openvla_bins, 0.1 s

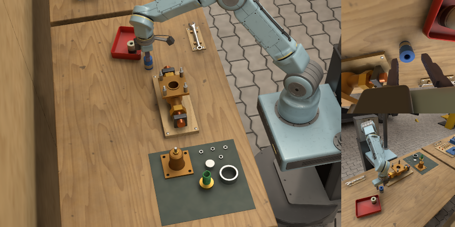R -87 -213 2015, 5 64 77, -18 -75 64, 46. Base. Camera 1480, -5 -64 -77

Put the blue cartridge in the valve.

129 131 132 128 128 128 163 128 128 128
